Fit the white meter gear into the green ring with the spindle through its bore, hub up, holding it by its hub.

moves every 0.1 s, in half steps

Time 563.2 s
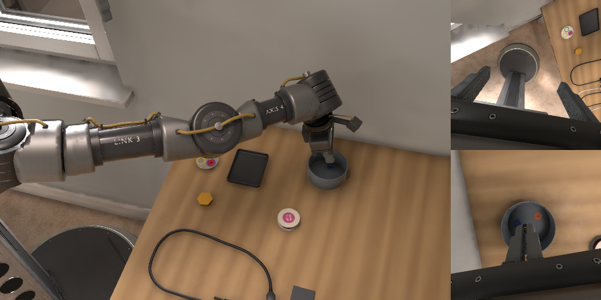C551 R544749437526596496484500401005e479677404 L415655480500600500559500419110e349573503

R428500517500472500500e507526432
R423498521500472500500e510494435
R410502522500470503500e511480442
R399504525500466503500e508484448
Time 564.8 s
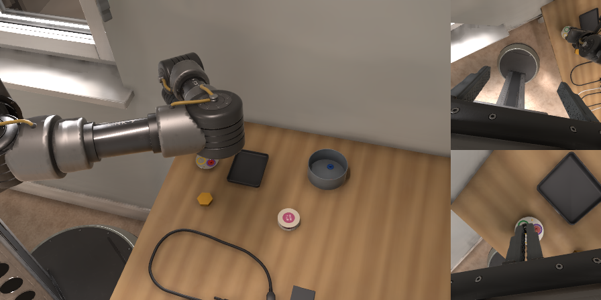C551 R469750456520597517565500424005e482662395 L415655480500600500559500419110e349573503

R480502505e497492517
Re497500506
R499500501
hold
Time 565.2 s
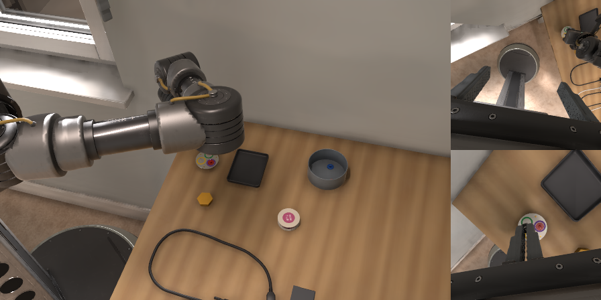C551 R467750457519597517565500424005e482661397 L415655480500600500559500419110e349572503

hold
R500500500
R500510500
R499524501
R499534501
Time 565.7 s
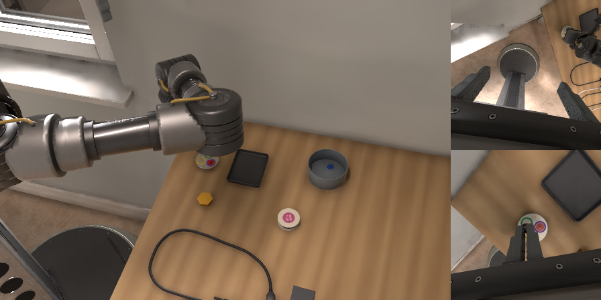C551 R467752457519597517565500424005e482663397 L415655480500600500559500419110e349572503

R499534501
R500526500
R500516500
R500506500
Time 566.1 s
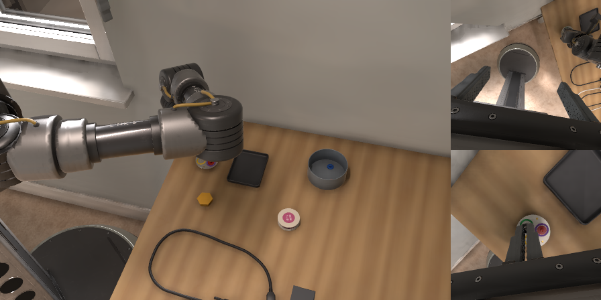C551 R466758457519597517565500424005e481667397 L415655480500600500559500419110e349572503

hold
hold
R500502500
R500506500
R500506500
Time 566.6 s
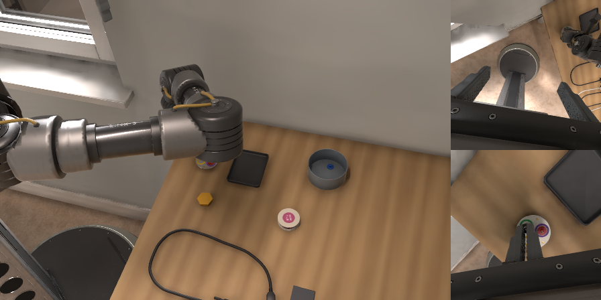C551 R467758457519597517565500424005e481668397 L415655480500600500559500419110e349572503

R500506500
R500506500
R500506500
R500504500
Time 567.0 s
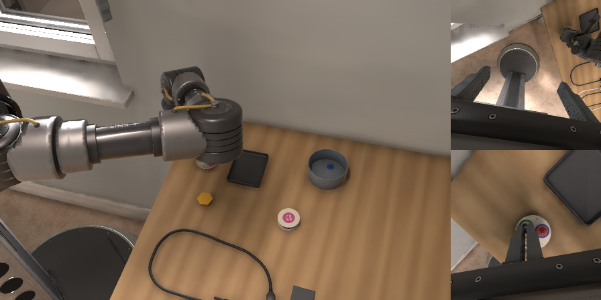C551 R466760457519597517565500424005e481668397 L415655480500600500559500419110e349572503

hold
hold
R500508500
R499516499
R499518499
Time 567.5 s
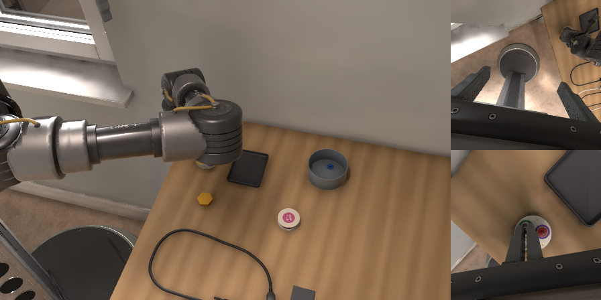C551 R467761457519597517565500424005e481670397 L415655480500600500559500419110e349572503

R500512500
hold
hold
hold
R500504500500500500510
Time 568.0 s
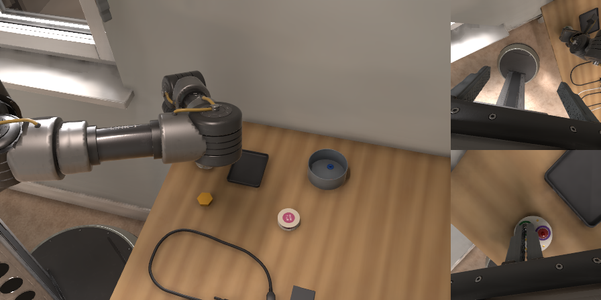C551 R466762457520597517565500424005e481671397 L414655480500600500559500419110e349572503

R500504500500500500508
hold
hold
R500500500
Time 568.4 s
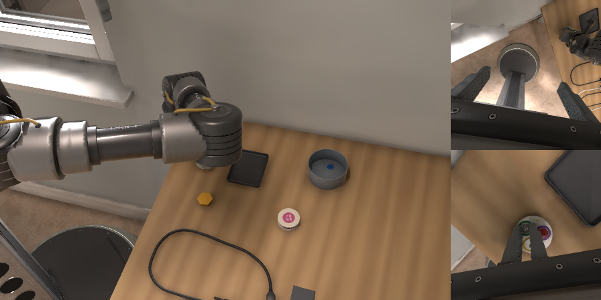C551 R466763457520597517565500424013e481671397 L415655480500600500559500419110e349572503

R500492500
R500480500
R501460501e503464506
R500442500500500500527e503450506
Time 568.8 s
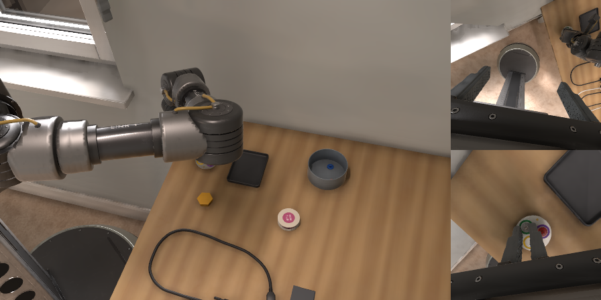C551 R467759457520597517565500424013e481668397 L415655480500600500559500419110e349572503

R499430501e506446500
R499428501e503448497
R500442500e500446503
R500458500e499448504
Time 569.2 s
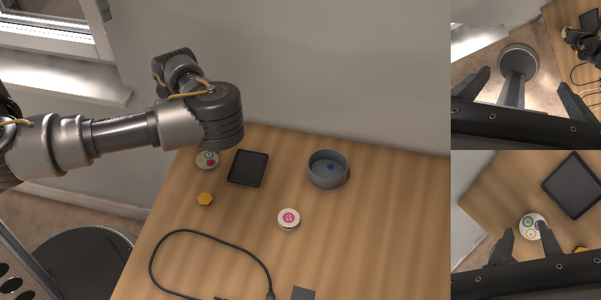C551 R466746457520596517565500424040e482657397 L415655480500600500559500419110e349573503

R500478500e497466508
hold
hold
hold
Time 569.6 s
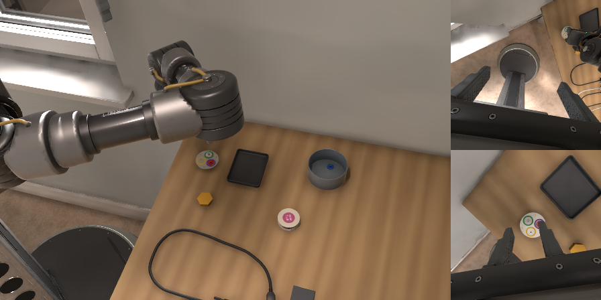C551 R466743457520597517565500424040e481652398 L415655480500600500559500419110e349573503

hold
hold
hold
hold
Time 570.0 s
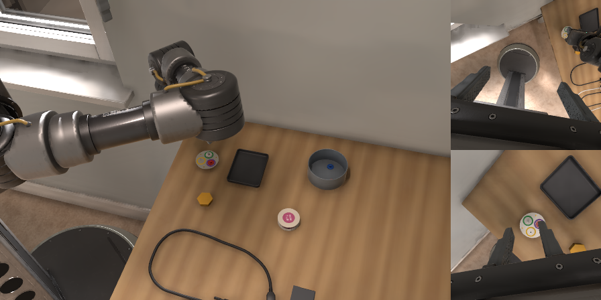C551 R466743457520597517565500424040e481652398 L415655480500600500559500419110e349573503

hold
hold
hold
hold
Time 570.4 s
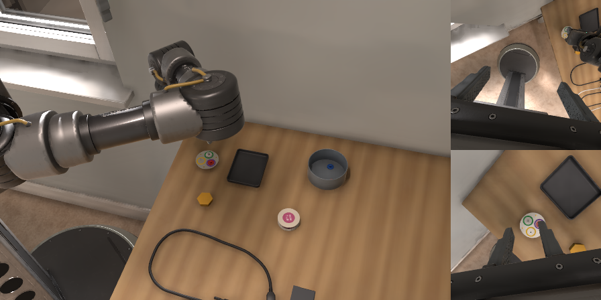C551 R466743457520597517565500424040e481652398 L415655480500600500559500419110e349573503

done
